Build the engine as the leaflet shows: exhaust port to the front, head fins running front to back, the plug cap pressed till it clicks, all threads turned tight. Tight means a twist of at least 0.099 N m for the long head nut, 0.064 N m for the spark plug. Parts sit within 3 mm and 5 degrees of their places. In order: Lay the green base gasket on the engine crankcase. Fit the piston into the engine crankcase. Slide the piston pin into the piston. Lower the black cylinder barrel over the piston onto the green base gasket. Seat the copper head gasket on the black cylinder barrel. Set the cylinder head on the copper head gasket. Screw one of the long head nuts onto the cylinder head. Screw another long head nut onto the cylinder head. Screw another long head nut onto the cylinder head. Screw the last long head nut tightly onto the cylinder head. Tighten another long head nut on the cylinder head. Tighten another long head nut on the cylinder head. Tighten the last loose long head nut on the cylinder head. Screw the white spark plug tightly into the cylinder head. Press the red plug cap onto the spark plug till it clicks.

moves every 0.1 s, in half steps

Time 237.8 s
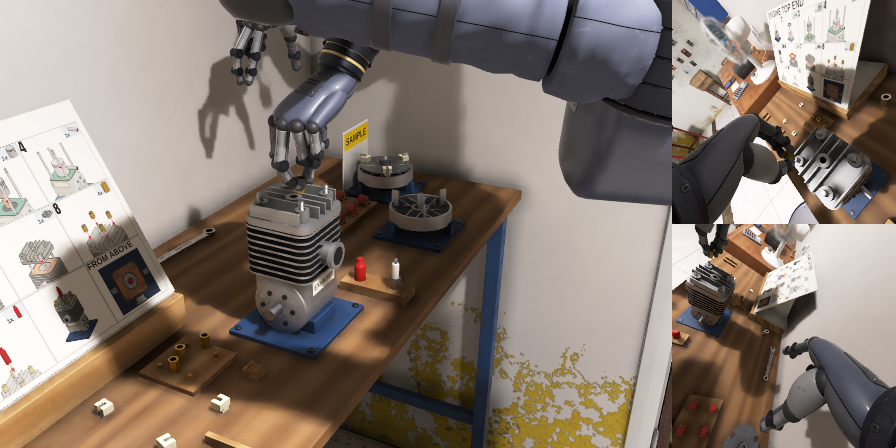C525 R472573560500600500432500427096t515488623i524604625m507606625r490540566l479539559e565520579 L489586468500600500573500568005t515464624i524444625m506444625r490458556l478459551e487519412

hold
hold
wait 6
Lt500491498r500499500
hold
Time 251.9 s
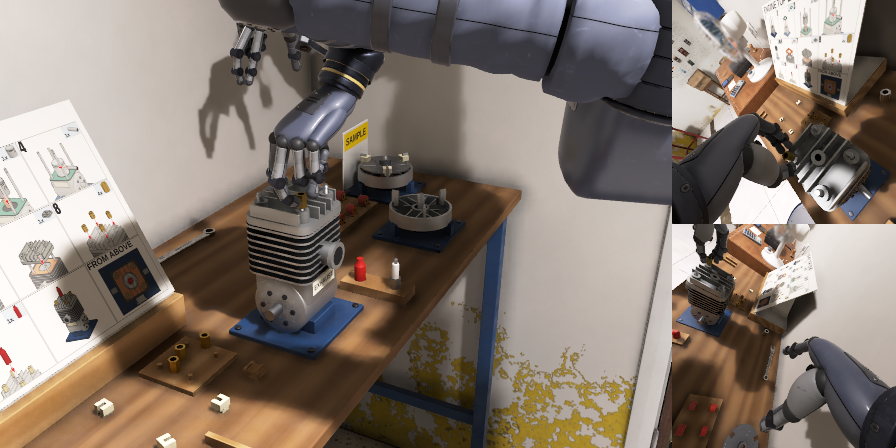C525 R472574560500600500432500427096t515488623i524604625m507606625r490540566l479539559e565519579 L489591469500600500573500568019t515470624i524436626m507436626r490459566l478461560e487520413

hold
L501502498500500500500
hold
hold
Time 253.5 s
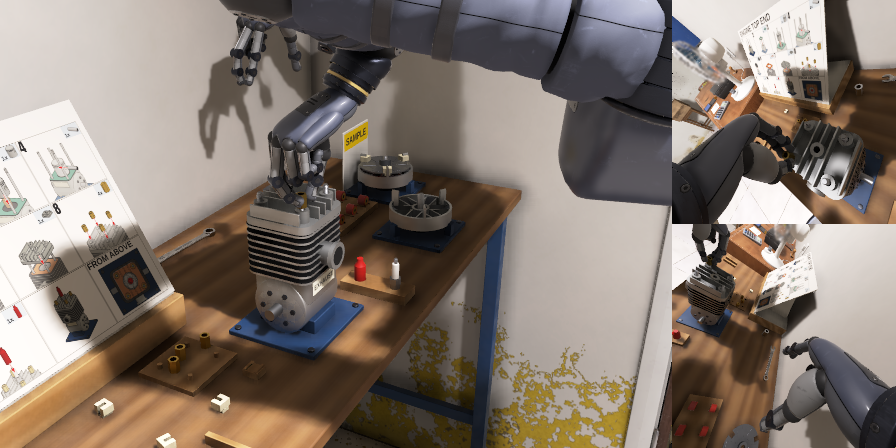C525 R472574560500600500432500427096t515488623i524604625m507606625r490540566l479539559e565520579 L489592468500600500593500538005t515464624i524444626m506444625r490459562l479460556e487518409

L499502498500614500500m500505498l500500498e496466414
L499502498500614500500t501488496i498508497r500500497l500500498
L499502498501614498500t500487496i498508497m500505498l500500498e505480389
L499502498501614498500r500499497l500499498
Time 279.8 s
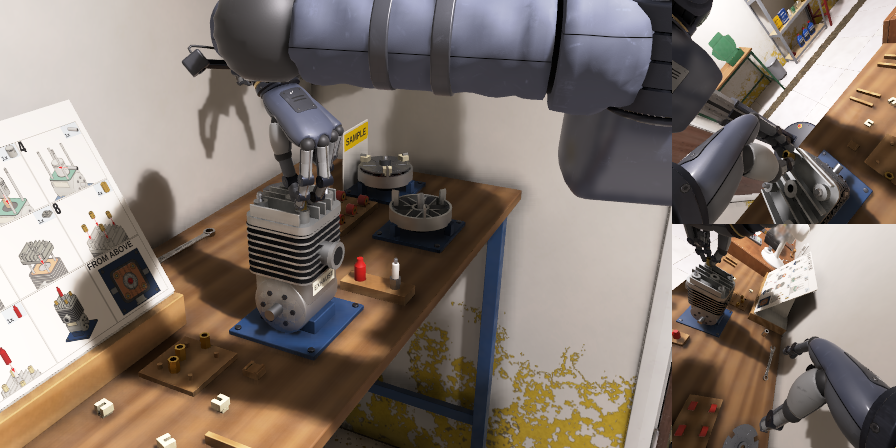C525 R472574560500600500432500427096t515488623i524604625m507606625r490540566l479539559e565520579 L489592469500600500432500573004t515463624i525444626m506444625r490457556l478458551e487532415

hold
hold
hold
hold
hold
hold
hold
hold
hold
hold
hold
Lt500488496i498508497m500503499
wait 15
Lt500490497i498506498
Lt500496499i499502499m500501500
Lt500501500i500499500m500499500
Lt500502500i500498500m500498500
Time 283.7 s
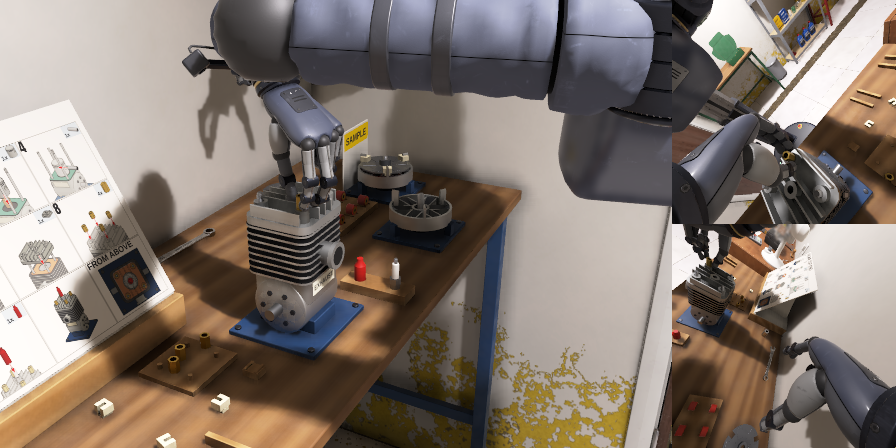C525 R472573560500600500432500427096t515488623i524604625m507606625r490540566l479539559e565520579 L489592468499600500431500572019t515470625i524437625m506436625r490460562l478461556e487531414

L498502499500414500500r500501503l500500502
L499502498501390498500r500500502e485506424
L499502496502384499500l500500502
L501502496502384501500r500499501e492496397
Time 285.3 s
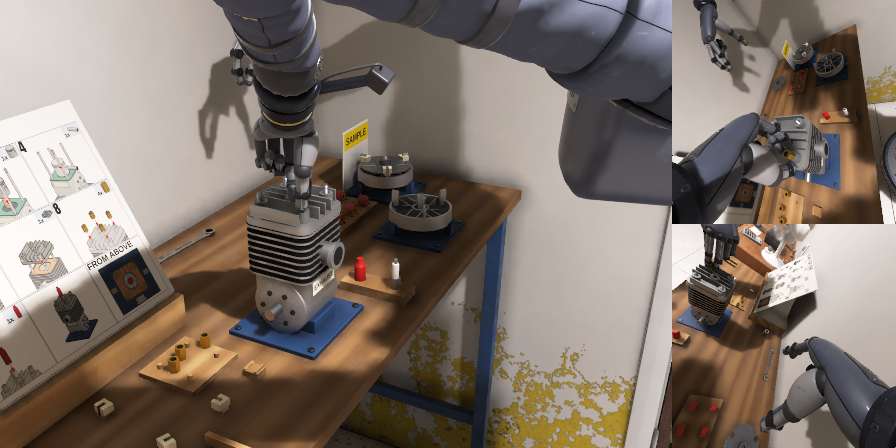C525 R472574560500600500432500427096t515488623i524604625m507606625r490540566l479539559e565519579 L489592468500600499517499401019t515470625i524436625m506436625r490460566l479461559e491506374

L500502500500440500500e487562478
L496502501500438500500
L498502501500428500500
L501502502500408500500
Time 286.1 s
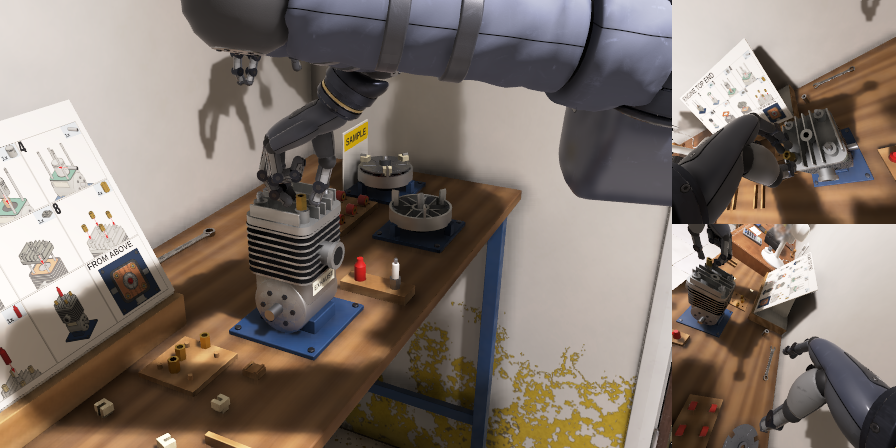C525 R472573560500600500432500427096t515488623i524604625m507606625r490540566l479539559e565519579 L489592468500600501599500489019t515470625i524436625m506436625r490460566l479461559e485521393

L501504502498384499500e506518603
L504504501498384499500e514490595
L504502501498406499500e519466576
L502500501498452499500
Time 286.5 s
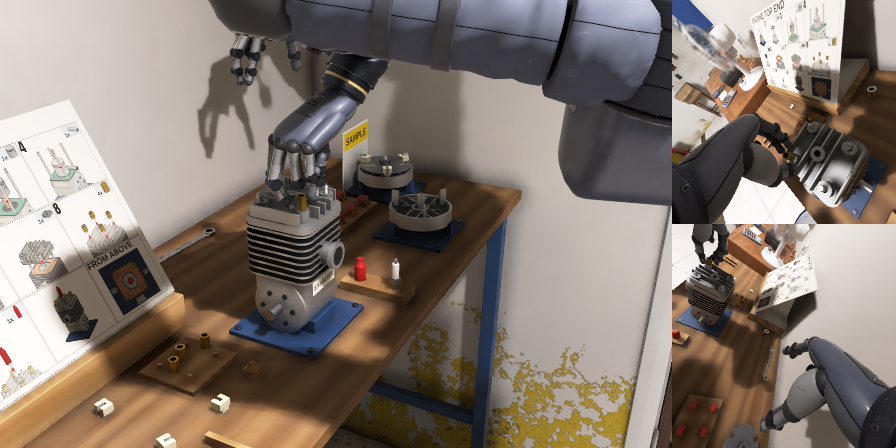C525 R472573560500600500432500427096t515488623i524604625m507606625r490540566l479539559e565519579 L489592468500600501577500564019t515470625i524436625m506436625r490460566l479461559e487521412

L501502498498486499500
hold
hold
hold
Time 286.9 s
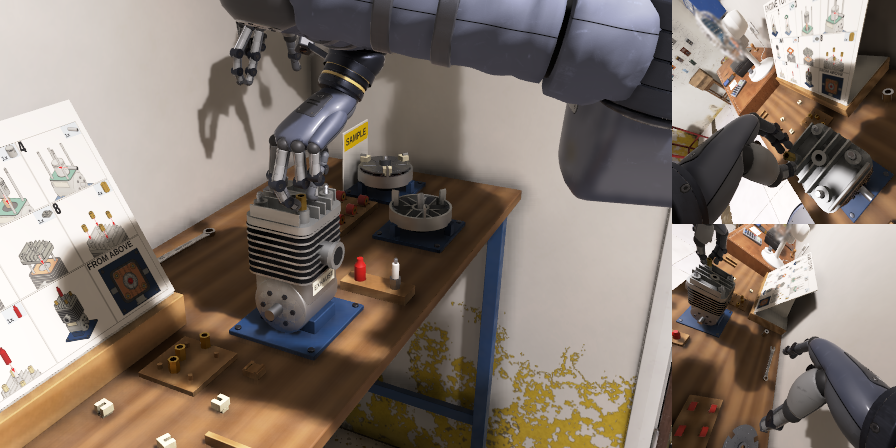C525 R472573560500600500432500427096t515488623i524604625m507606625r490540566l479539559e565519579 L489592468500600500573500568019t515470625i524436625m506436625r490460566l479461559e488520414

Lt500497500i500503500m500502500
Lt500494500i500505500m500505500
Li500505500
Lt500495500i500506500m500505500
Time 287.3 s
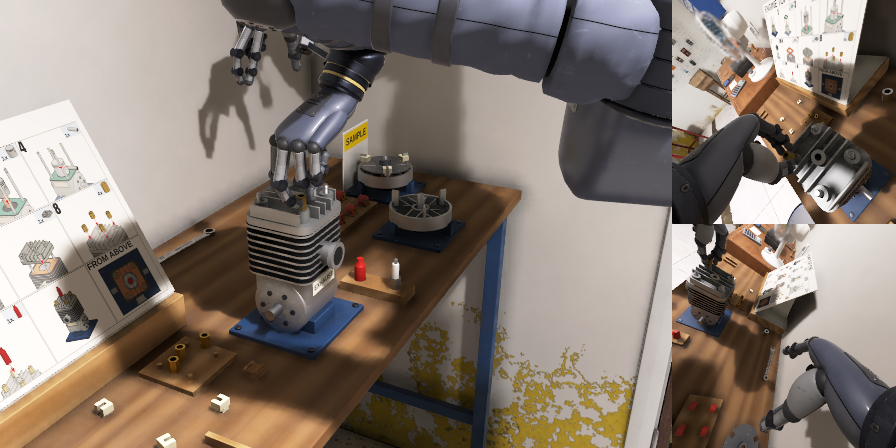C525 R472573560500600500432500427096t515488623i524604625m507606625r490540566l479539559e565519579 L489592468500600500573500568011t515466625i524441626m506440625r490460566l479461559e488520414

Lt500500499i500506500m500505500
L500502500i500506499m500505500
Lt500496499i500502499m500501500
Lt500489498i499503499m500502499r500500499l500500499
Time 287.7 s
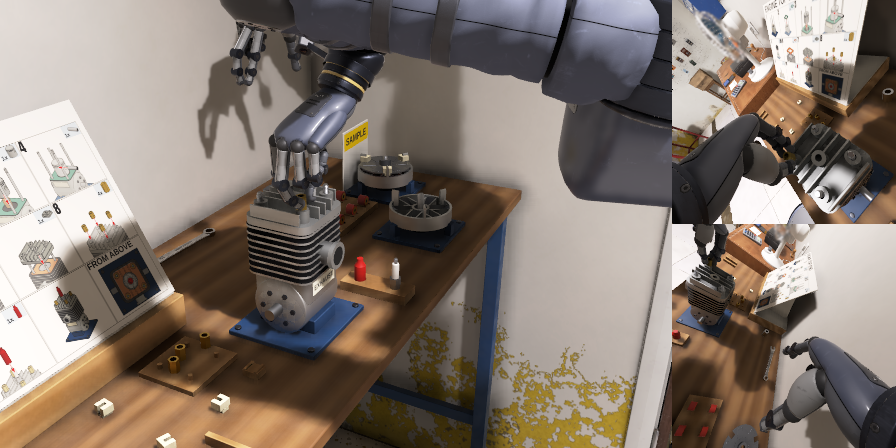C525 R472573560500600500432500427096t515488623i524604625m507606625r490540566l479539559e565519579 L489592468500600500573500568008t515467625i524444626m507443626r490460566l479461559e488520414

Lt501484496i498505498m499503497r500500497l500500497
Lt501484495i498506498m499505497
L501502498500502500500i498507497r500500497l501500497
L499502498500538500500t501487496i498508497m500506497r500500497l501499498
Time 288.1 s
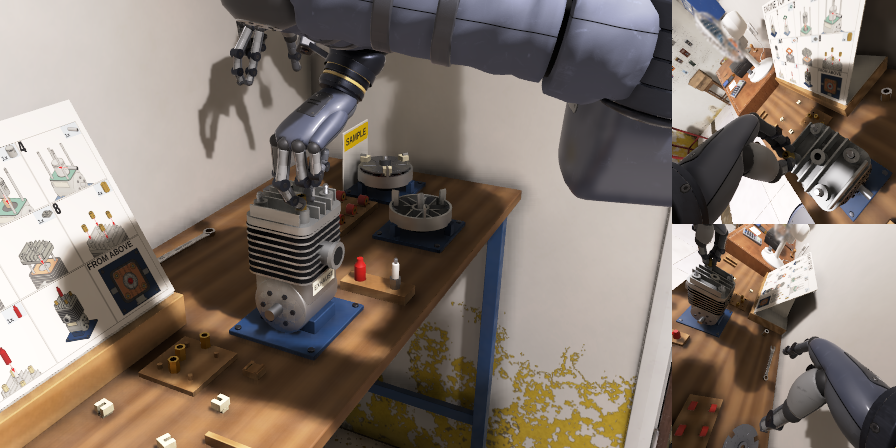C525 R472574560500600500432500427096t515488623i524604625m507606625r490540566l479539559e565519579 L489592469500600500576500566005t516464624i524444626m506443625r490460562l479461556e488520414

L499502498501584498500l501499498e495466449
L499502496500610500500r500500497l500500498
L501502496502614501500e497466410
L501502496500614500500i499506498r500500497l500500498
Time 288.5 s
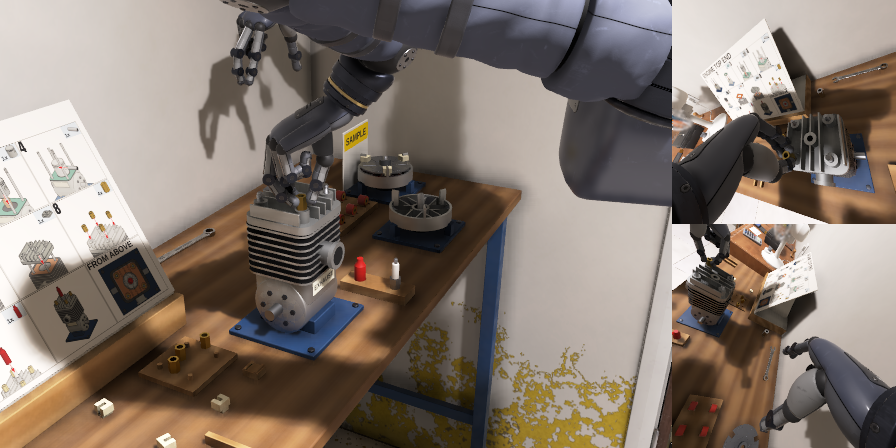C525 R472573560500600500432500427096t515488623i524604625m507606625r490540566l479539559e565519579 L489592468500600500600500492006t516464625i523444626m506443625r491460559l479460553e487514400

L499502496500616500500e507480390
L499502496500616500500
L499502496501614498500t500487496r499499499l500499499e518482401
L499502498502594499500
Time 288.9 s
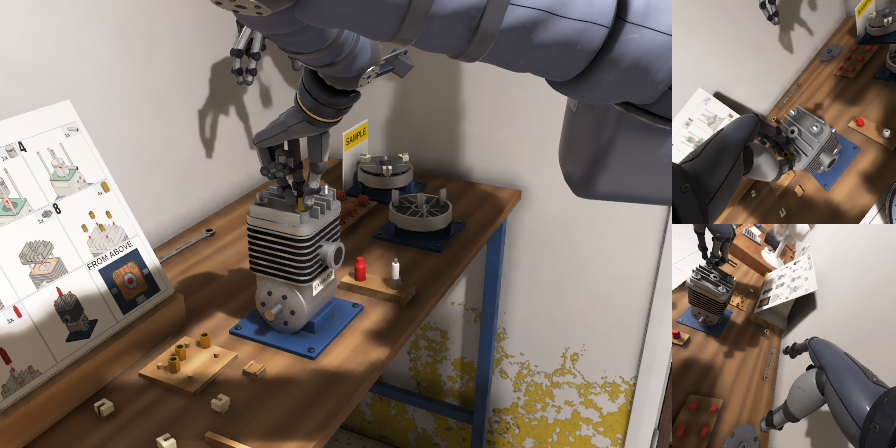C525 R472573560500600500432500427096t515488623i524604625m507606625r490540566l479539559e565519579 L489592468500600499561499420005t516463625i524443626m506442625r490460557l479459552e488511379

L499502498502570499500t499488496i498508497e517470467
L499504498500558500500r500499499l500499499
L501504498500554500500e519440515
L499502498501548498500e517444523
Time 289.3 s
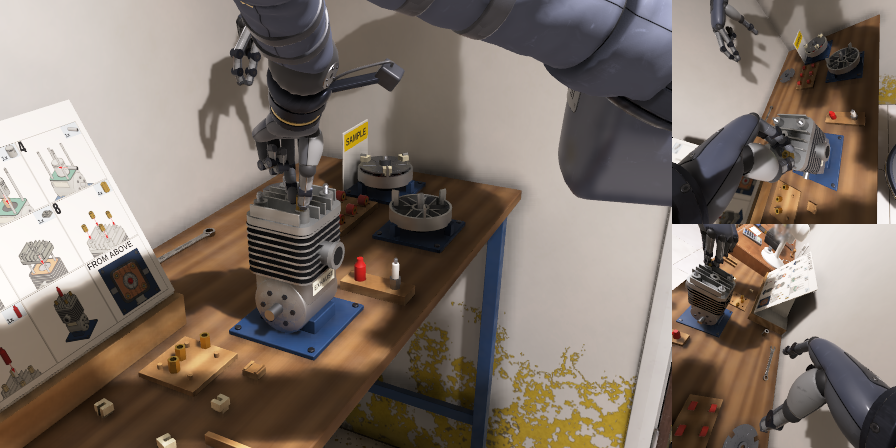C525 R472574560500600500432500427096t515488623i524604625m507606625r490540566l479539559e565519579 L489592468499600499521499402005t515463624i524444626m506442625r490459556l478458551e492503376

L496502499502542499500t500489496m500508497r500498499e504490501
L496502501502540501500e489546472
L498502499500538500500e482582458
L496502499501540498500
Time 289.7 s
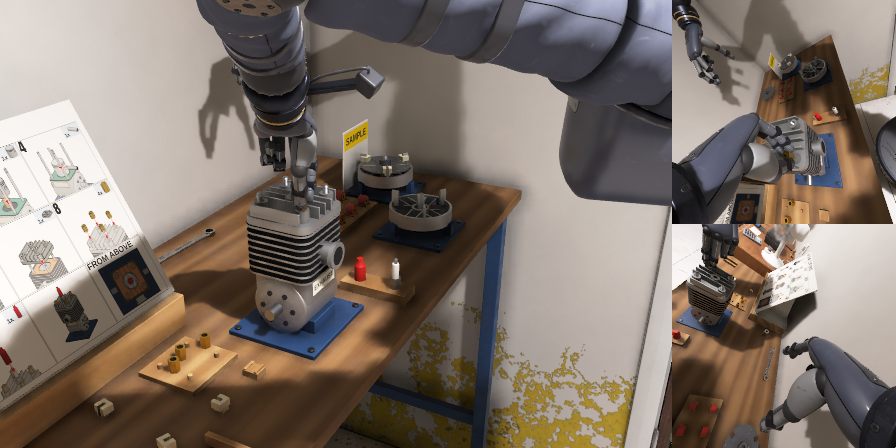C525 R472573560500600500432500427096t515488623i524604625m507606625r490540566l479539559e565519579 L489592468499600500491500400005t515464624i524444626m506442625r490457556l478458551e490510373

L498502499501540498500e488584474
Re502504501 L498502499500558500500e486602490
L496502499500582500500e485608519
L496502499500598500500
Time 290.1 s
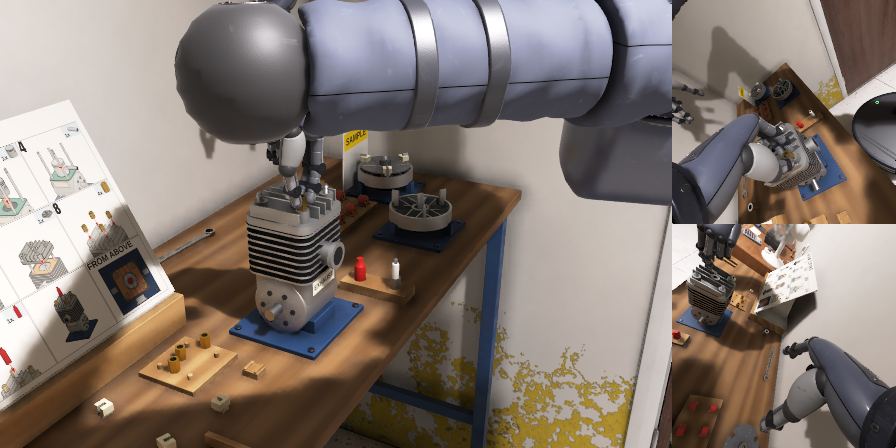C525 R473573560500600500432500427096t515488623i524604625m507606625r490540566l479539559e565520579 L489592468500600500445500417005t515463624i524444626m506442625r490457556l478458551e487531372

L496504499500608500500
L498502501498614499500e486516600
L498502501498616499500
L499504502500616500500e497486613
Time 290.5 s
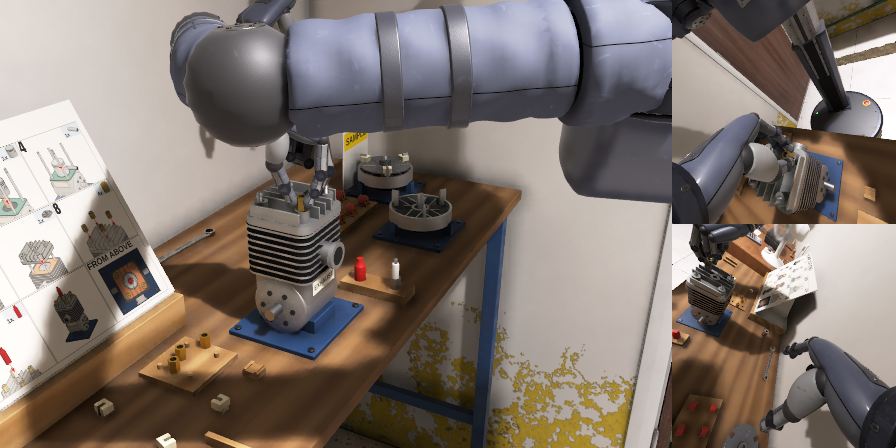C525 R472573560500600500432500427096t515488623i524604625m507606625r490540566l479539559e565520579 L489592468500600501401500485005t515463624i524444626m506442625r490457556l478458551e484538391

L499502502499616502500e503474604
L499502502499616502500
L499502502498616501500e515470585
L499502502498594501500e514454564
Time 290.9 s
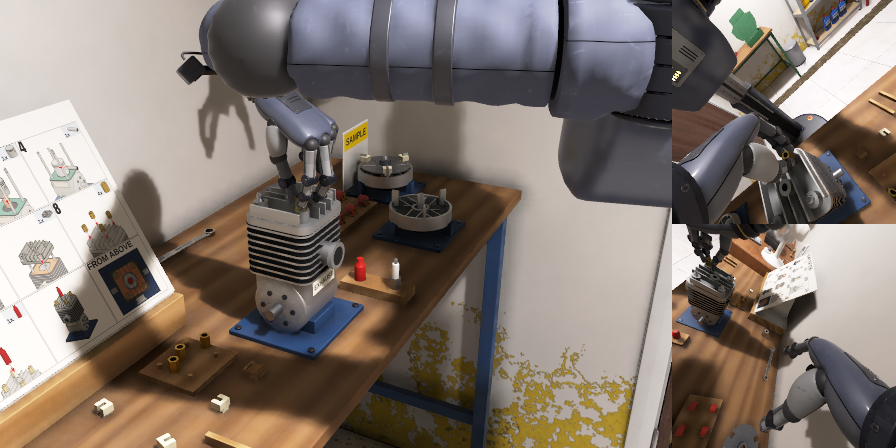C525 R472573560500600500432500427096t515488623i524604625m507606625r490540566l479539559e565520579 L489592469501600501423500564005t515464624i524444626m506442625r490457556l478458551e486534411

L500502500498550501500
hold
hold
hold
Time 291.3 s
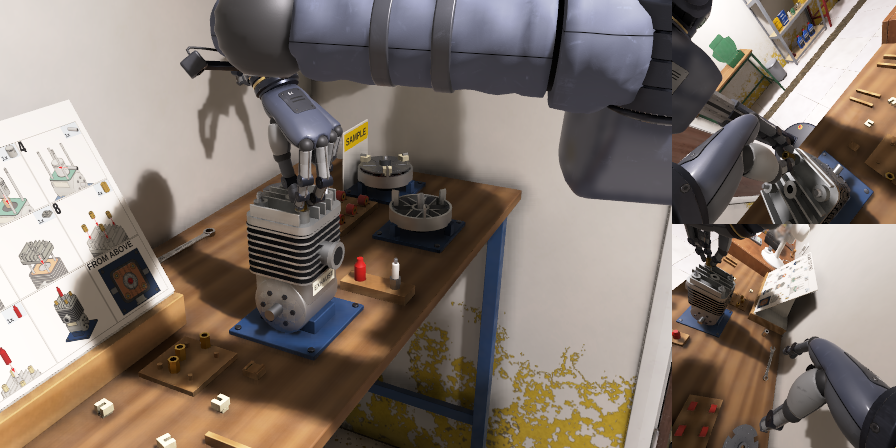C525 R472573560500600500432500427096t515488623i524604625m507606625r490540566l479539559e565520579 L489592468500600500432500574005t515464624i523445625m506443625r490457556l478458551e487531415

hold
hold
hold
hold
hold
hold
hold
hold
hold
Lt502488496
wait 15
Li499506498m499508496
hold
Lt501491497i499505498m500506497
Lt500496499i499502499m500502499
Lt500501500i500499500m501499500
Lt500502500i500498500m500498500
Lt500503500i500497500m500497500
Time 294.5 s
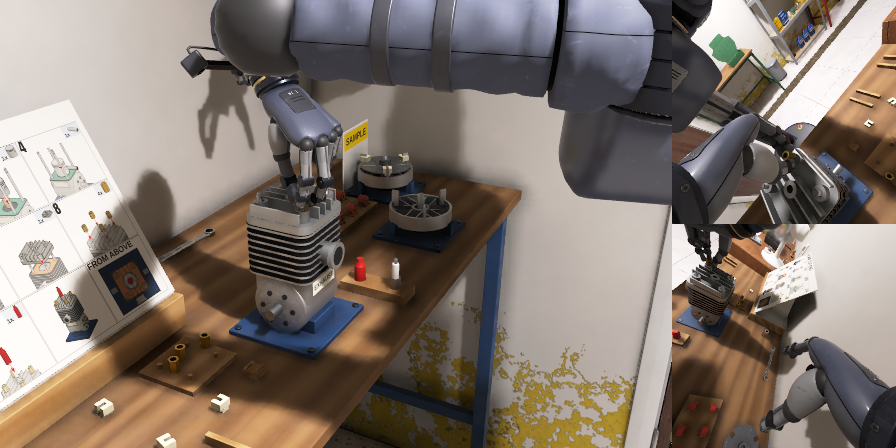C525 R472573560500600500432500427096t515488623i524604625m507606625r490540566l479539559e565520579 L489592468500600500432500573009t515466624i524443626m506440625r490457556l478458551e487531415

Lt500504500i500496500m500496500
Lt500504500i500494500m500495500r500501502l500501501
Lm500498500r500502506l501502505
Lr500501505l500501504
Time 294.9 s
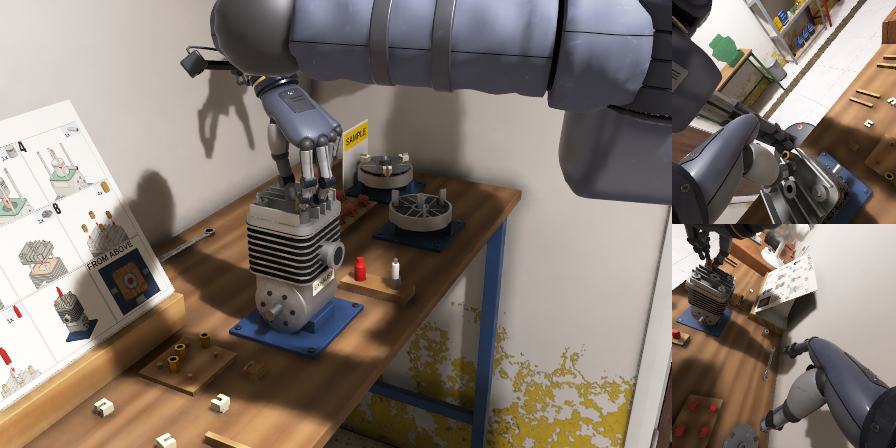C525 R472573560500600500432500427096t515488623i524604625m507606625r490540566l479539559e565520579 L489592468500600500432500573018t515470624i524437625m506436625r490459560l479460554e487531415

Lr500501503l500501503
L500502500500494500500r500502504l501502503
L500502500502456501500l501502503
Re498498499 L501502498502414501500e487504447
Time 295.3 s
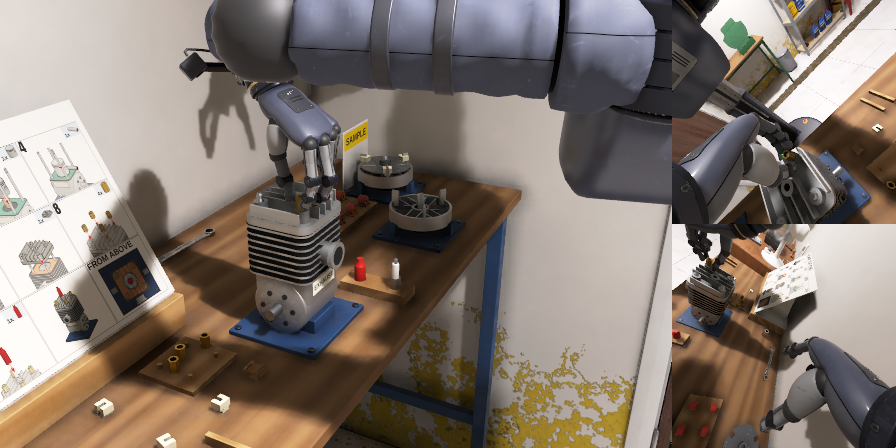C525 R472574560500600500432500427096t515488623i524604625m507606625r490540566l479539559e565520579 L489592469500600500418499557019t515470624i524436626m506437625r490461564l479462558e486532413

L499502496500390500500r500500502l500500501
Re498498499 L499502496500384500500l500499501e489498410
L501502498500384500500r500499501
L501502498502384501500l500499501e500490390
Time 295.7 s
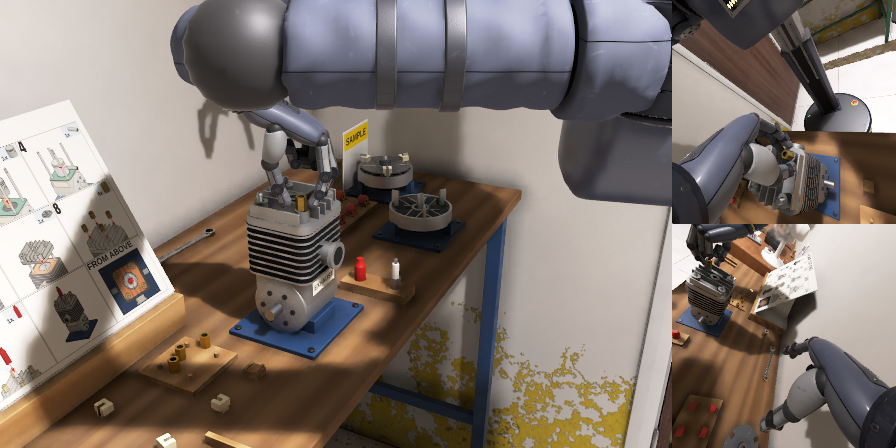C525 R472573560500600500432500427096t515488623i524604625m507606625r490540566l479539559e565520579 L489593468499600499403499476019t515470624i524436626m506437625r490460566l479461559e484532395

L501502498502384501500
L501500498502384501500e514466402
L502500499502394499500
L502500501502406499500e518448441
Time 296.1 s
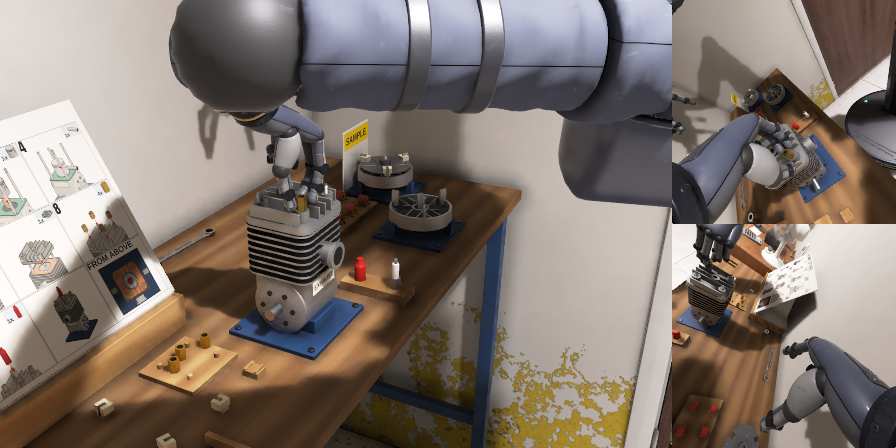C525 R472573560500600500432500427096t515488623i524604625m507606625r490540566l479539559e565520579 L489592468500600499451499413019t515470624i524436626m506437625r490460566l479461559e486527375

L504502501502420501500e517430467
L504500501502438501500e517418492
L502500501502452501500
L500502500500456500500
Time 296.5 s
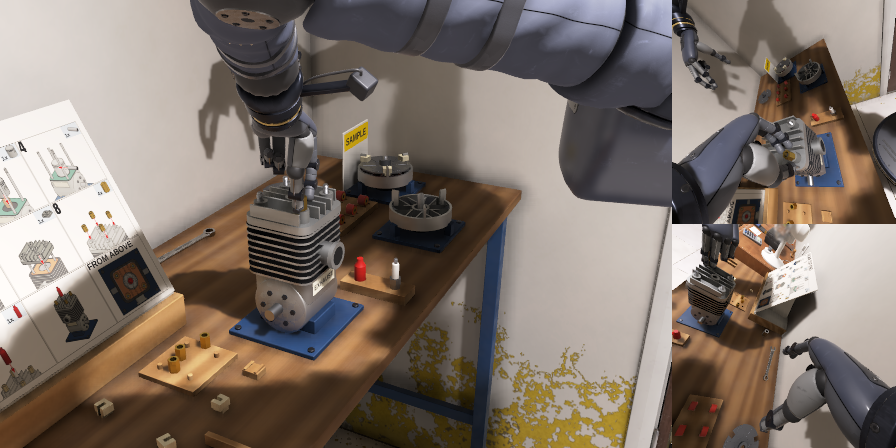C525 R472573560500600500432500427096t515488623i524604625m507606625r490540566l479539559e565520579 L489592468499600500493500400019t515470624i524436626m506437625r490460566l479461559e490512372

L500504500500458500500
L502502499500460500500e513448522
L504502499499454498500e500500492
L502502501501446498500e489552472
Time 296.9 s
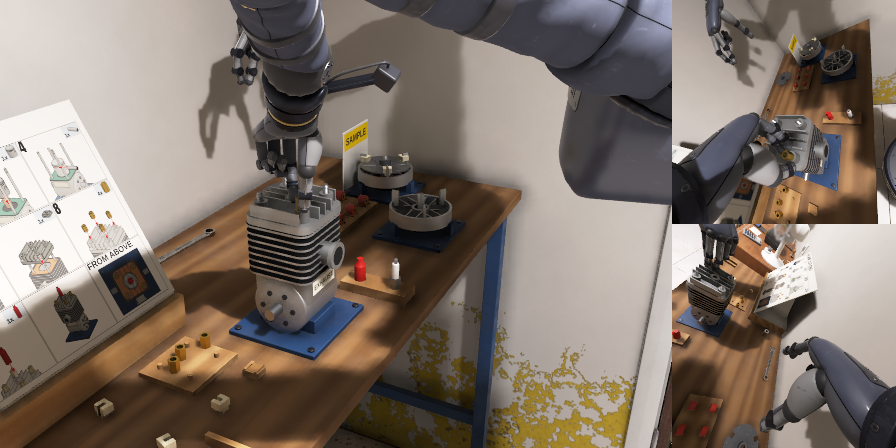C525 R473573560500600500432500427096t515488623i524604625m507606625r490540566l479539559e565520579 L490592468500600499526499403019t515470624i524436626m506437625r490460566l479461559e491504376

L498504499500442500500e484574475
L496502499499438502500
L498502501499424502500
L501502504500406500500
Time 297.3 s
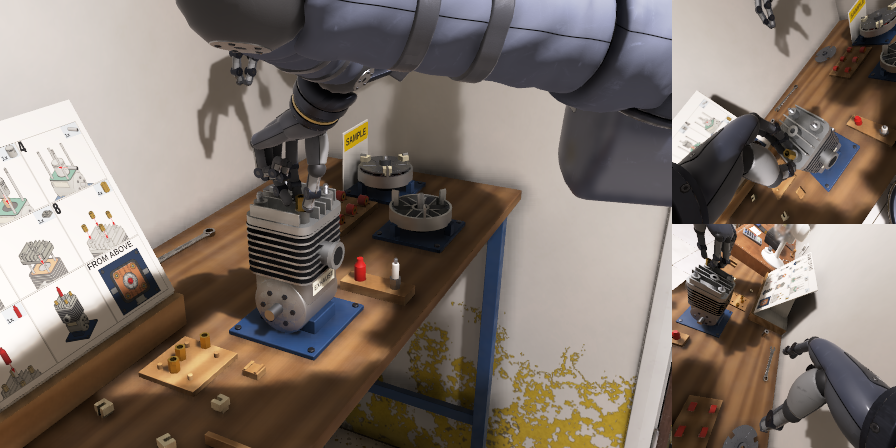C525 R472573560500600500432500427096t515488623i524604625m507606625r490540566l479539559e565520579 L489592468500600499570499429019t515470624i524436626m506437625r490460566l479461559e488516375

L503502505500392500500e483512587
L501502502500386500500
L502502501499414502500
L502504499498460501500
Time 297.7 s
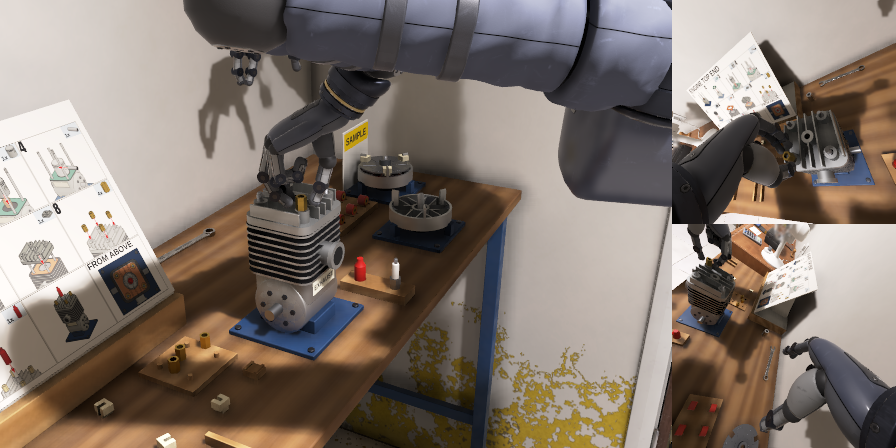C525 R472574560500600500432500427096t515488623i524604625m507606625r490540566l479539559e565520579 L489592468500600501599500489019t515470624i524436626m506437625r490460566l479461559e485521393

hold
hold
hold
hold
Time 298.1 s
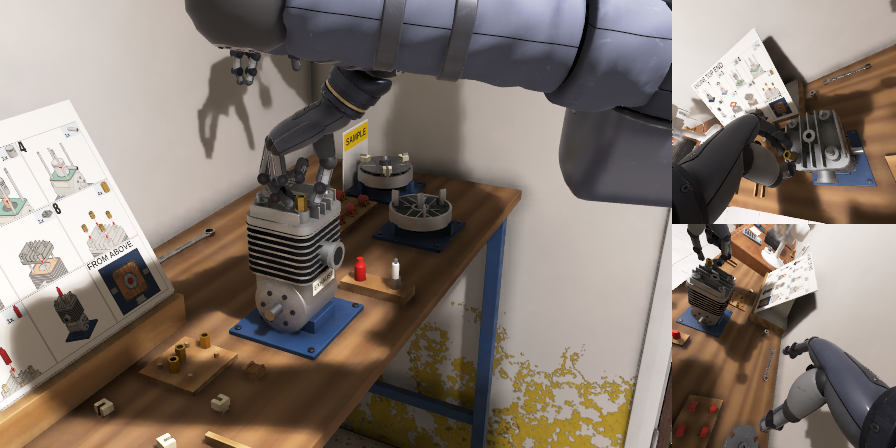C525 R472573560500600500432500427096t515488623i524604625m507606625r490540566l479539559e565520579 L489592468500600500600500491019t515470624i524436626m506437625r490460566l479461559e485521394

Lt500496500i500505500m500504500
Lt500495500m500505500
Lt500495500i500506500m500505500
Lt500495500i500506500m500505500
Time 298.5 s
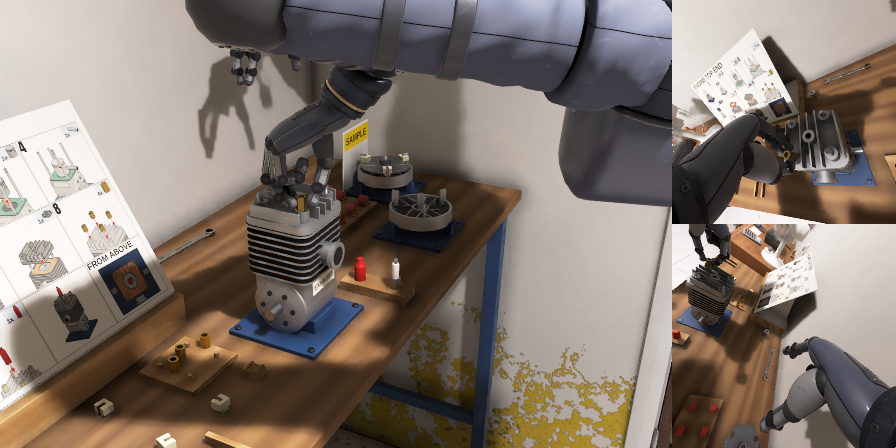C525 R472573560500600500432500427096t515488623i524604625m507606625r490540566l479539559e565520579 L489592468500600500600500491010t515466625i524442626m506442625r490460566l479461559e485521394

Lt500501500i500506500m500505500
Li500501499m500505500
Lt500495499i499504499m500501500
L502502501t501488497i499505498m500501498r500500499l500500499
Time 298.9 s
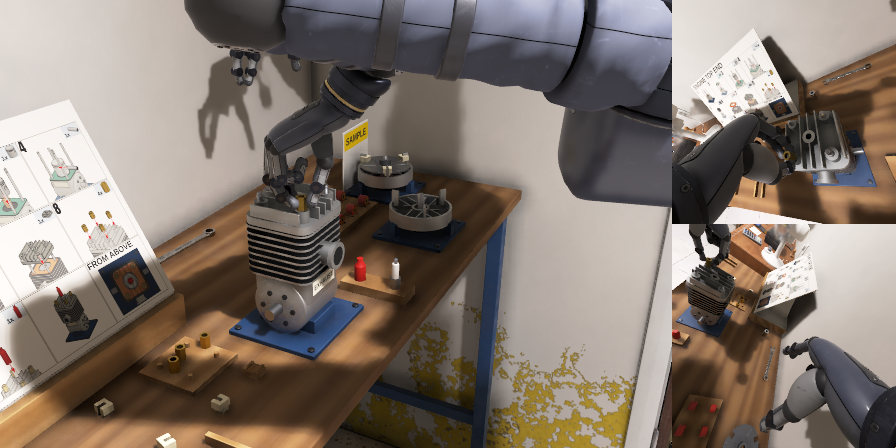C525 R472574560500600500432500427096t515488623i524604625m507606625r490540566l479539559e565520579 L489592468500600500600500491007t515466625i524443626m506445626r490460566l479461559e485521394

Lt502485496i498507498m500503498r500500497l501500497
Lt502489497i498506498
L500502500500508500500i498507498m499504498r500500497l501499497e501486490
L500502500500548500500r500500497l500500498e503482451
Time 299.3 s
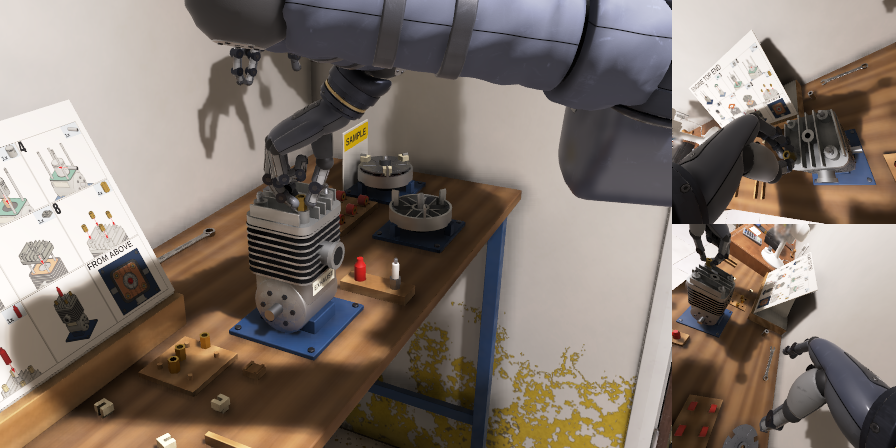C525 R472573560500600500432500427096t515488623i524604625m507606625r490540566l479539559e565520579 L489592468500600499599500484006t514465625i524443626m506445625r491460562l479460556e485520394

L500502500500590500500l500500498
L501502498501608498500r500500497l500500498e515484398
L501502496501608498500t502489496i498508497l500499498
L499502498502592501500t501488496i498509496r499499497l500499498e519476437
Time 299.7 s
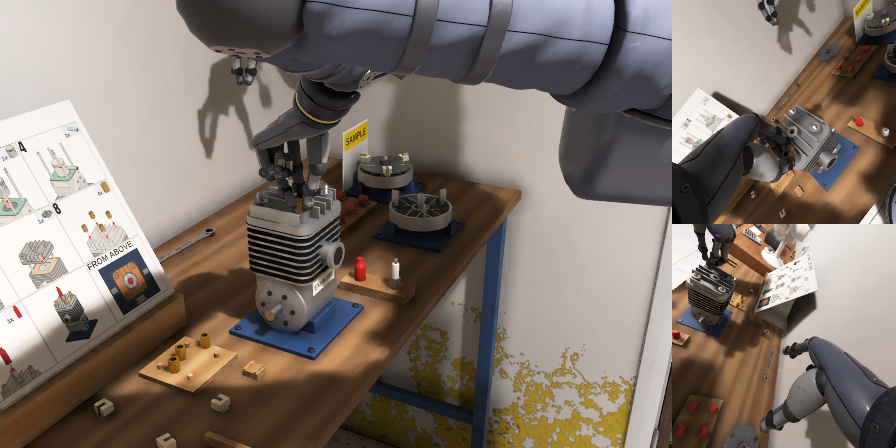C525 R472573560500600500432500427096t515488623i524604625m507606625r490540566l479539559e565520579 L489593468500600499560499420003t517463624i524443626m505445624r491460559l479460553e488517376

L500502500502574501500t499489496i498510496m500504498l500499498e517462469
L500502500500564500500
L500502500501560498500t498489496r500499499l500499499e512454503
L500502500500554500500l500499499e506478502
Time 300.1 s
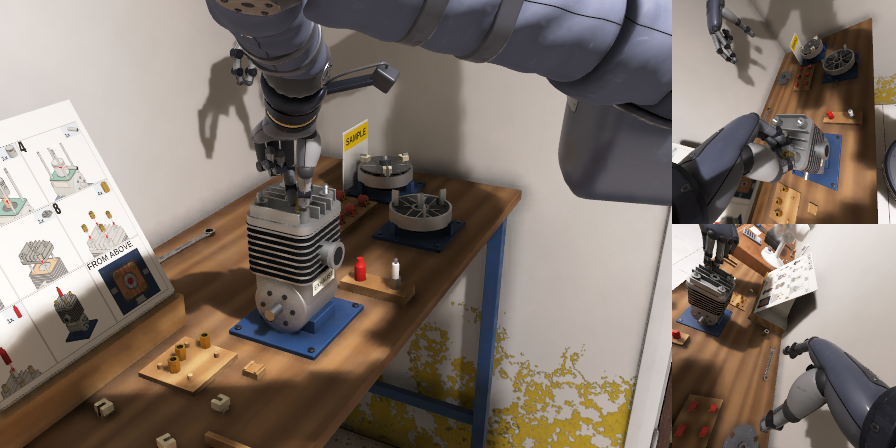C525 R472574560500600500432500427096t515488623i524604625m507606625r490540566l479539559e565520579 L489593468500600499517499401003t516462624i525444626m505446624r490459557l478458551e490510373

L499500502501550502500e497526489
L499500502502550501500r500499499e490568475
L500500500501552498500e490586477
L500502500500562500500e490600491
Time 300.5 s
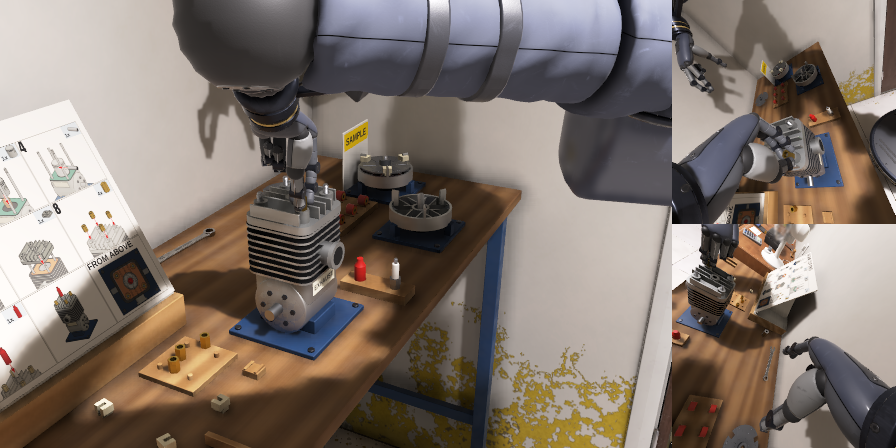C525 R472573560500600500432500427096t515488623i524604625m507606625r490540566l479539559e565520579 L489593468500600500479500402003t516463624i525444626m505446624r490458556l478458551e489522369

L500502500499580502500e490608514
L500502500500594500500
L500502500500606500500
L500502500500614500500
